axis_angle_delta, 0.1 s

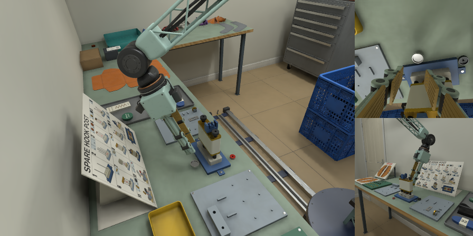R 813 -324 115, -33 22 -92, -38 -92 -9, 47. Base. Camera 998 182 647, -23 -76 -61, -93 35 -8

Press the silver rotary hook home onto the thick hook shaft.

position: 0.7 0.2 -4.1; rotation: -0.60 -0.12 0.79 7.6
base: 0.0 0.0 0.0
